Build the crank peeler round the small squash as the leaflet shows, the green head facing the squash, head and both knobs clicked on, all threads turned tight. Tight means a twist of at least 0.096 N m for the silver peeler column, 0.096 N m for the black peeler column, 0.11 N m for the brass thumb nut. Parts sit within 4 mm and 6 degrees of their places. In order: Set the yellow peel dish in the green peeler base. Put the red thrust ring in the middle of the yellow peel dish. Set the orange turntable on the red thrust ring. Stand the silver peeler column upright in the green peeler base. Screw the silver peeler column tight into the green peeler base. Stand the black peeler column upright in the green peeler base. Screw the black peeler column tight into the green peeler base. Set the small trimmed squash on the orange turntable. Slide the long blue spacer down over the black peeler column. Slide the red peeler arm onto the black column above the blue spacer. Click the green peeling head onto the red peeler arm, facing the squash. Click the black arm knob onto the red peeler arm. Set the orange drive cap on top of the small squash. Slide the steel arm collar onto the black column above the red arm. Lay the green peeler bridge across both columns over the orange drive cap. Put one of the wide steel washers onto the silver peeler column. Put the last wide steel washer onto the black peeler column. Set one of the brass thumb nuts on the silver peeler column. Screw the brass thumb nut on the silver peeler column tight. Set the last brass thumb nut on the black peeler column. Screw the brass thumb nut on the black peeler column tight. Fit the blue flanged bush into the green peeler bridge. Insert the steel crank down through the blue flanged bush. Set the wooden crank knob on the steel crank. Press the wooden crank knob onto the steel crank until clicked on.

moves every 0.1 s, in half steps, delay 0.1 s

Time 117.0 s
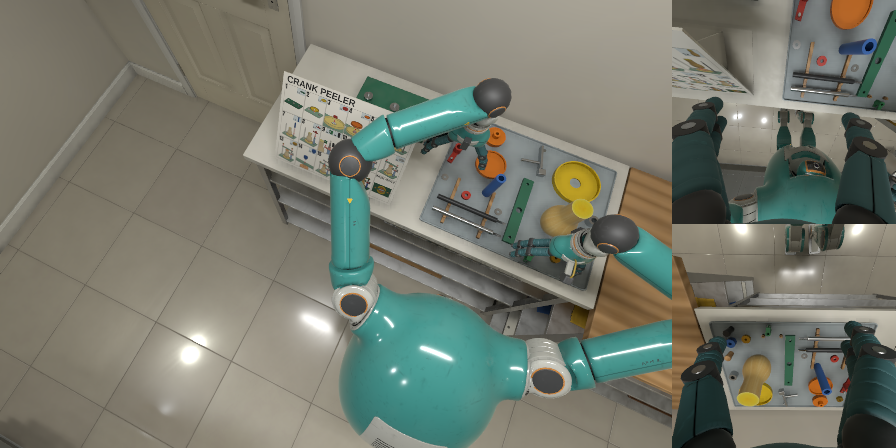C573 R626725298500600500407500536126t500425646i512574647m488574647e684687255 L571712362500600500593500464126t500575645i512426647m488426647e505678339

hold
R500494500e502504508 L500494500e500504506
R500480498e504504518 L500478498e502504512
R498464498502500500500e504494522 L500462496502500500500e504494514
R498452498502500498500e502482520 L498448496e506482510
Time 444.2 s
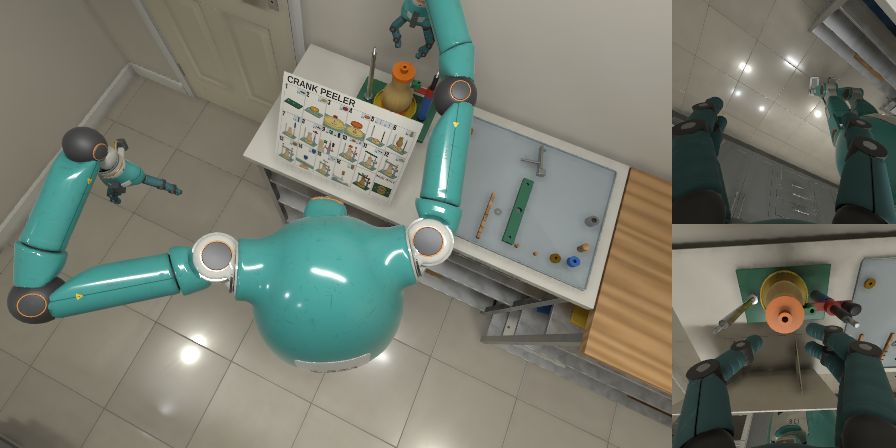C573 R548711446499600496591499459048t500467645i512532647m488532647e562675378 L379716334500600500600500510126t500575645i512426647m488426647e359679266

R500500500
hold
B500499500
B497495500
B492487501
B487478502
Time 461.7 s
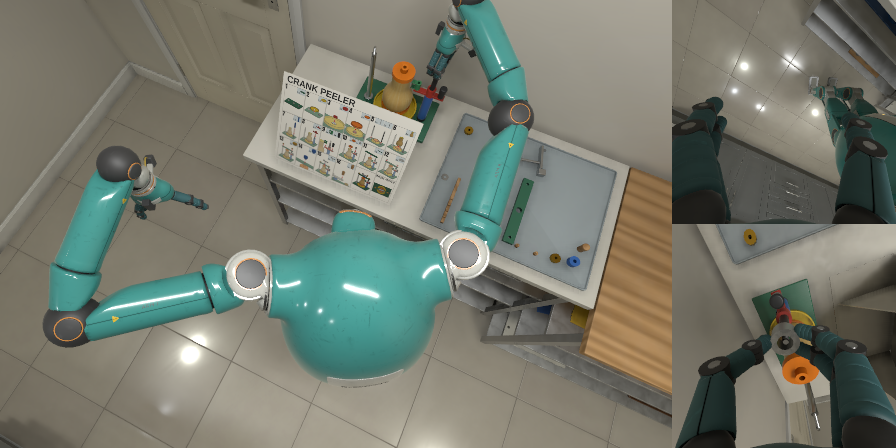C573 R571722435499600498436498423022t500480645i512519647m488518646e595682368 L396716325500600500599500511126t500575645i512426647m488426647e377678256

hold
hold
hold
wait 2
R498500498
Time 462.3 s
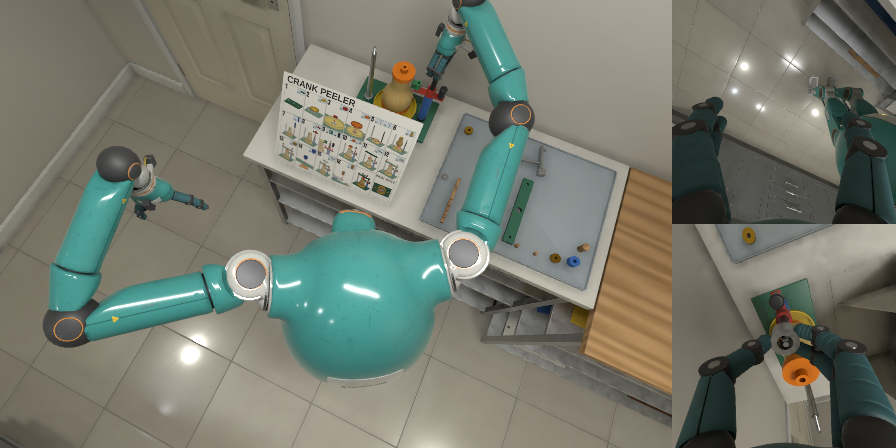C573 R571723435499600498436498423022t500480645i512519647m488518646e595682368 L397716325500600500599500511126t500575645i512426647m488426647e377678256

R498502498498500498500
R500506500
R500506500500500500500
R500508500
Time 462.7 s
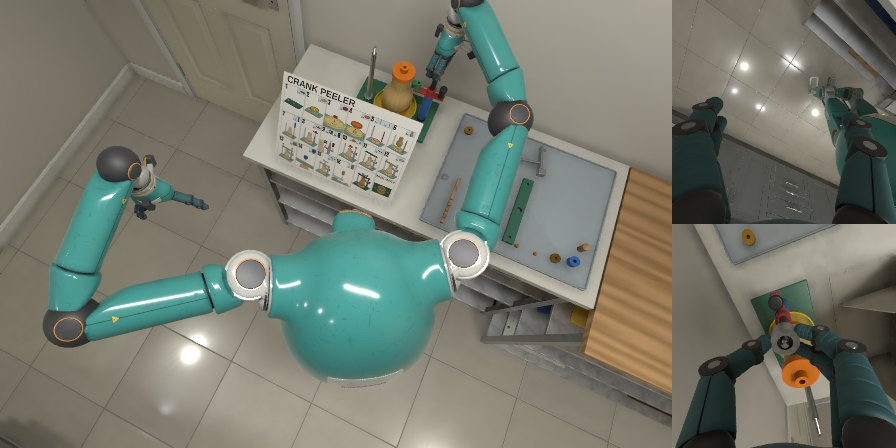C573 R571723435499600497436497423022t500480645i512519647m488518646e595683368 L396716325500600500599500511126t500575645i512426647m488426647e377678256

R500508500
R500510500t500518493i500483494m500485494
R500508500
R500508500
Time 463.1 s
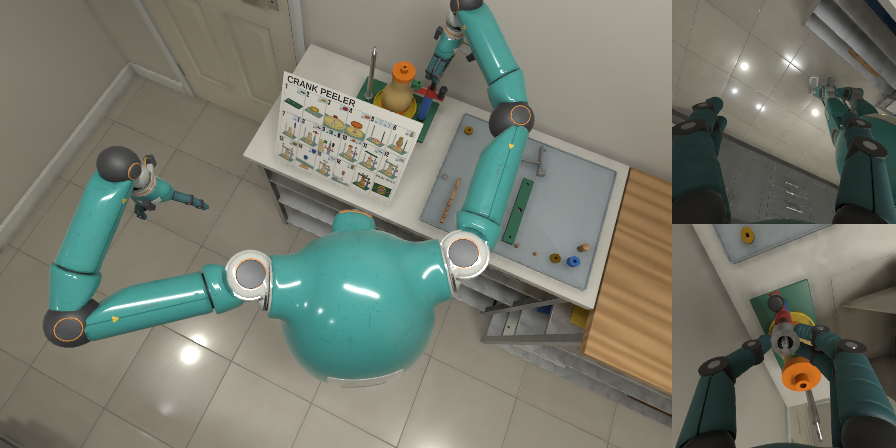C573 R571726435499600497436497423022t500480645i512519647m488518646e596684368 L397716325500600500599500511126t500575645i512426647m488426647e377678256

R500510500
R500512500
R500510500
R502510500
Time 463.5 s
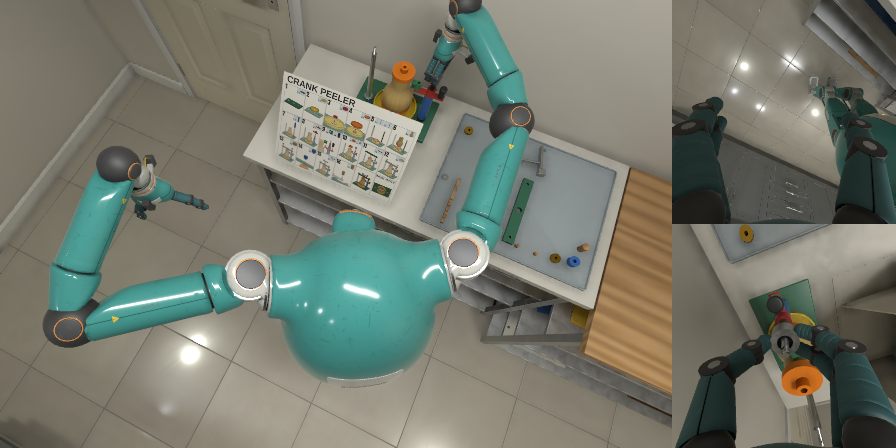C573 R571728435499600497436497423022t500480645i512519647m488518646e596685368 L397716325500600500599500511126t500575645i512426647m488426647e377678256

R500510500
R500510500
R500508500
R500508500
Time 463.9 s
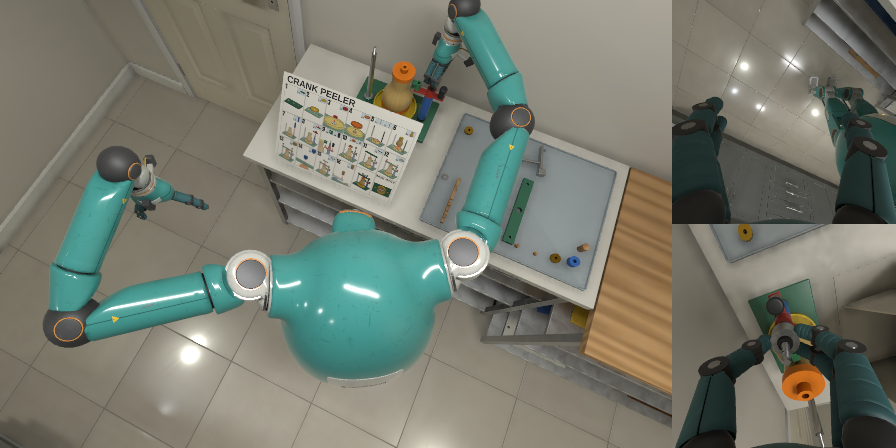C573 R571730435499600497436498423022t500480645i512519647m488518646e597686368 L397716325500600500599500511126t500575645i512426647m488426647e377678256

R500510500
R500512500
R500510500
R500508500
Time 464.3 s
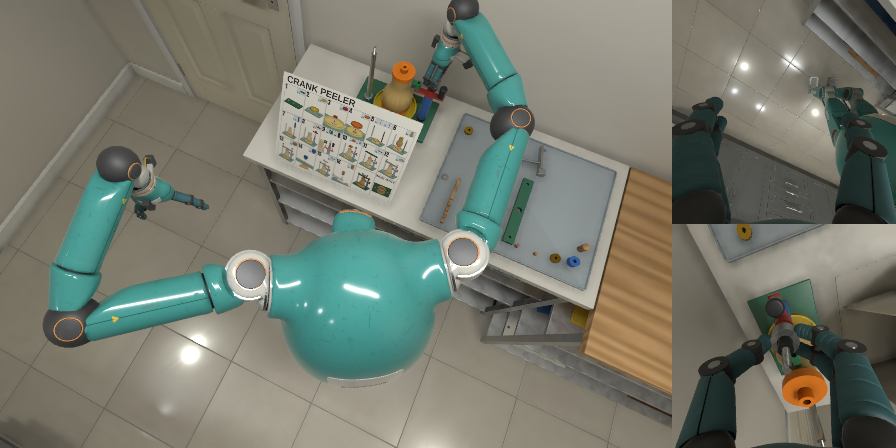C573 R571732435499600497436497423022t500480645i512519647m488518646e598687368 L397716325500600500599500511126t500575645i512426647m488426647e377678256

R500510500
R500510500
R500510500
R500510500
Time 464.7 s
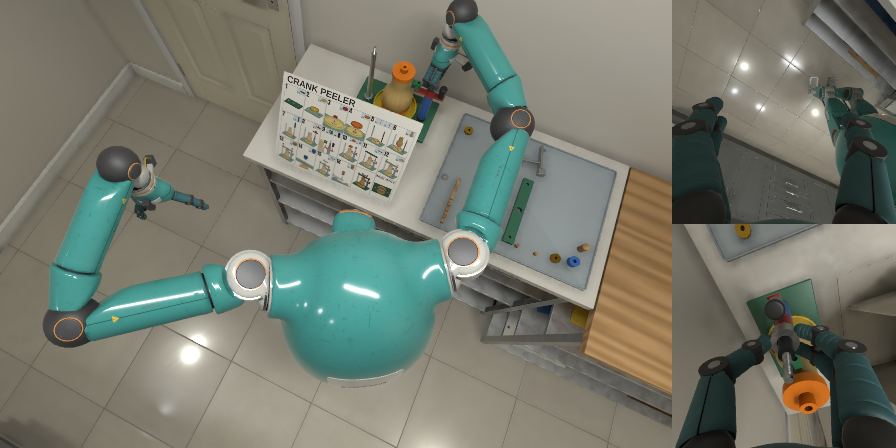C573 R571735435499600498436498423022t500480645i512519647m488518646e598688368 L397716325500600500599500511126t500575645i512426647m488426647e377678256

R500510498
R500508498
R500506500
hold
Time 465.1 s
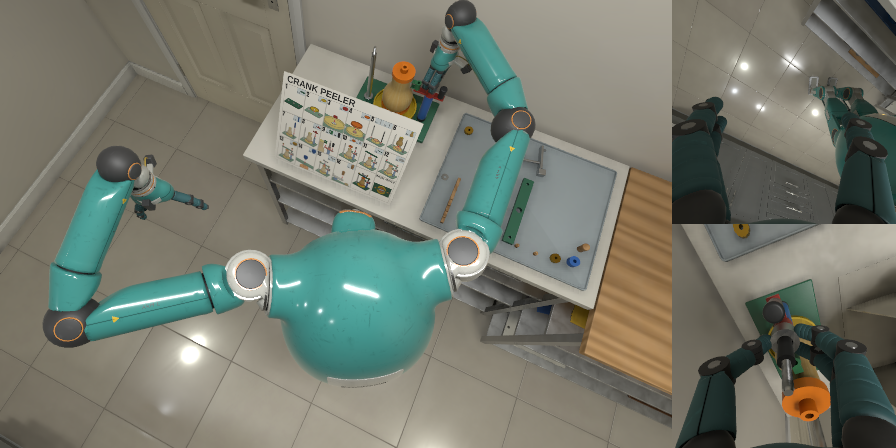C573 R571737435499600497436498423022t500480645i512519647m488518646e599689368 L397716325500600500599500511126t500575645i512426647m488426647e377678256

R500504500
R500506500
R500500500
hold
hold
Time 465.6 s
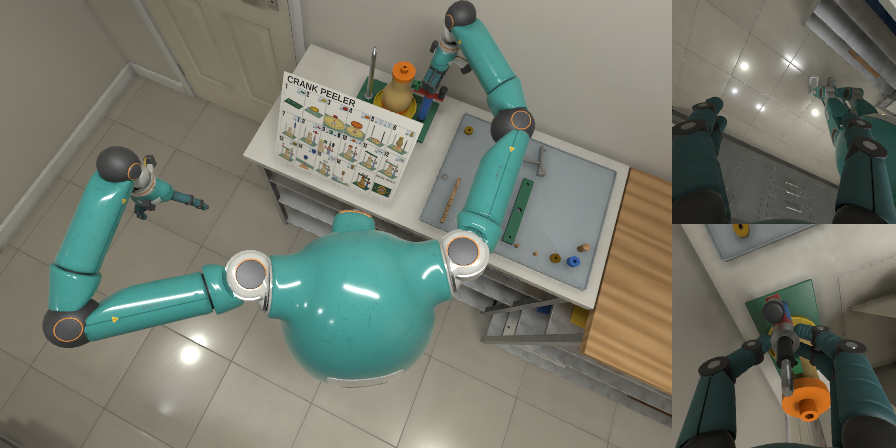C573 R571737435499600497436498423022t500479645i512519647m488518646e599689368 L396716325500600500599500511126t500575645i512426647m488426647e377678256

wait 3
Rt500516494i500486495m500488495
Rt500507498i500494498m500495498
Rt500499500i500501500m500501500
Rt500498500i500502500m500502500
Rt500497500i500503500m500503500
Rt500496500i500504500m500503500
Rt500491500i500509500m500509500
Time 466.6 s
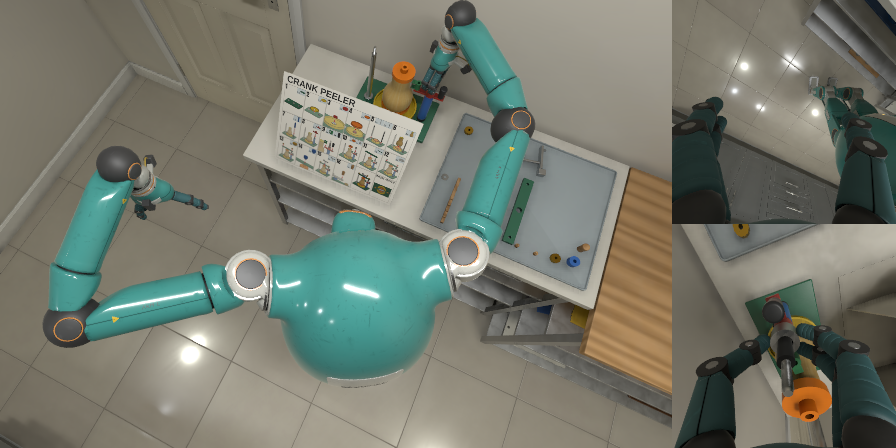C573 R571737435499600497436498423028t500476645i512522647m488521646e599689368 L397716325500600500599500511126t500575645i512426647m488426647e377678256

Rt500494500
hold
Ri500502499
hold
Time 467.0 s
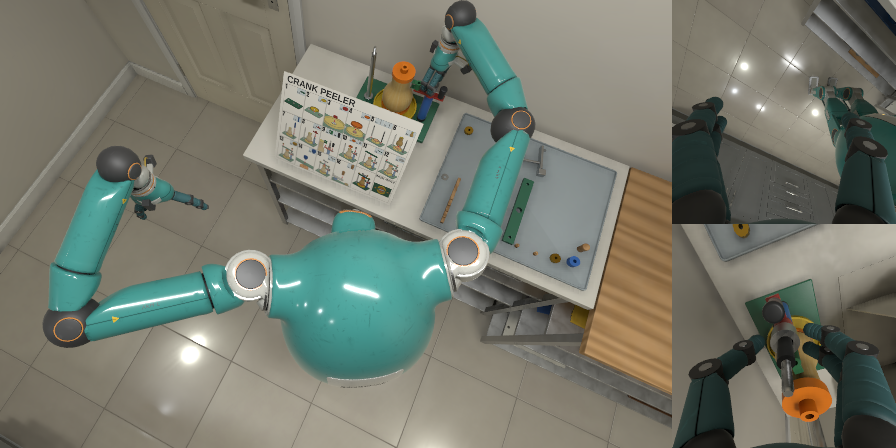C573 R571737435499600497436498423043t500470645i512530647m488529647e599689368 L397716325500600500599500511126t500575645i512426647m488426647e377678256

hold
R500498502
R500482502
R500462500
R500442500
R500430502
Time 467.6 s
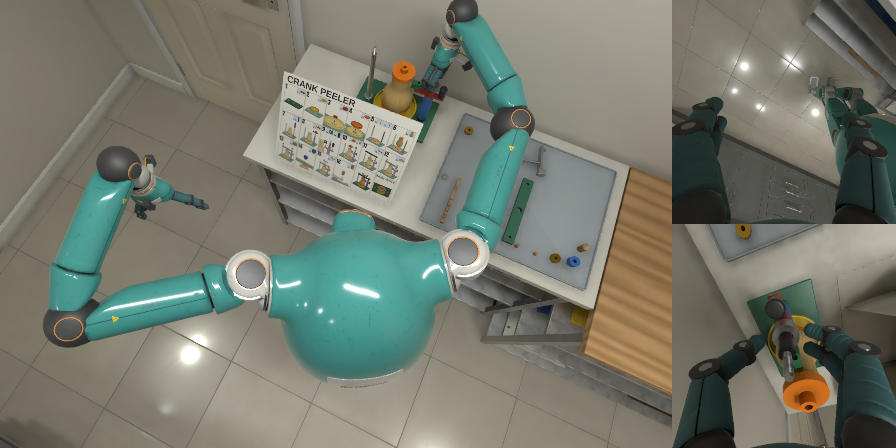C573 R571733435499600498436498423043t500470645i512530646m488530647e598687368 L397716325500600500599500511126t500575645i512426647m488426647e377678256

R500434502
R500446500
R500462500
R500474502
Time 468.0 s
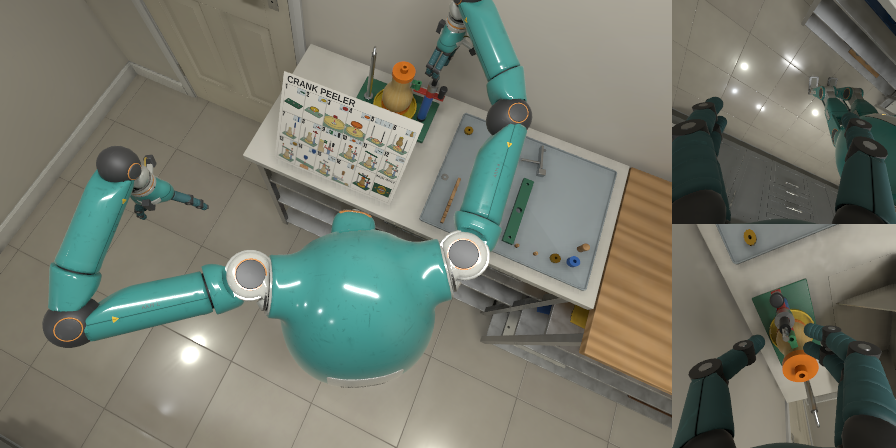C573 R571719436499600497436497423043t500470645i512530646m488530647e593681368 L396716325500600500599500511126t500575645i512426647m488426647e377678256

hold
R500498500
hold
hold
R500500500
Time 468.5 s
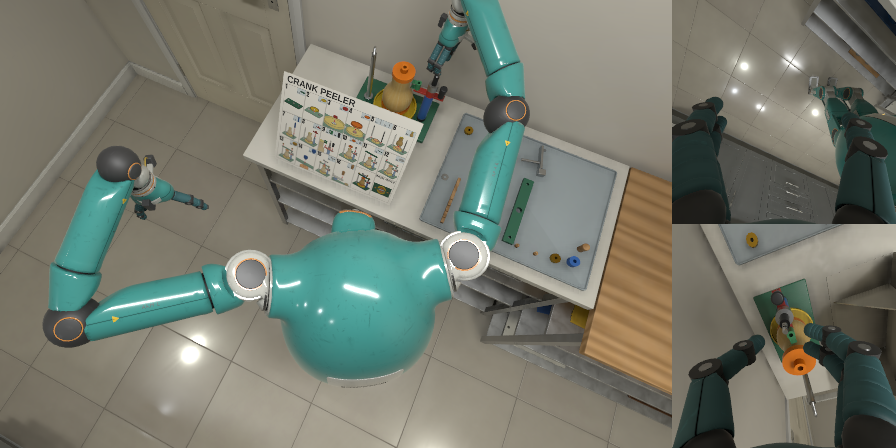C573 R571716436499600497436497423043t500470645i512530646m488530647e591679368 L397716325500600500599500511126t500575645i512426647m488426647e377678256

Rt500495502i500504502m500504502
Rt500483504i500517504m500517504
Rt500470503i500528503m500533502
Rt500462499i500537499m500536499
Rt500471496i500526497m500526496
